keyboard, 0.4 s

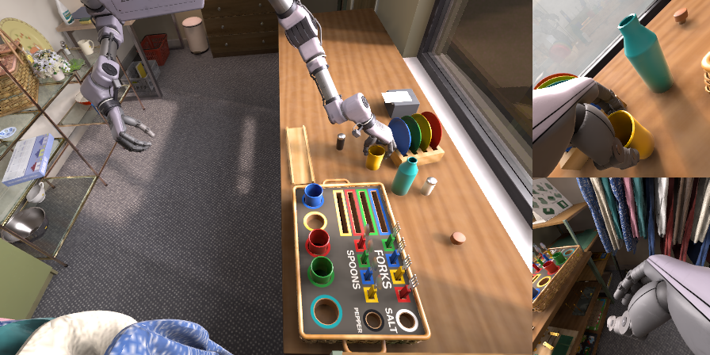R -445 578 678, 72 69 2, -10 14 -99, 26, tips 15 26 125, 22 67 125, 5 67 125, -13 68 122, -33 68 109. L 346 777 734, 0 100 0, -97 0 23, 52, tips 15 -12 125, 23 -78 126, 5 -81 125, -11 -40 65, -27 -38 58. Base. Camera 851, -7 77 64, 100 9 0

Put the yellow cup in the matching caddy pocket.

R> x1 L> a4 r24 s3 x16 thumb 0 -3 -1 index -1 4 0 middle 0 4 -1 ring 0 0 -3 little 0 0 -3
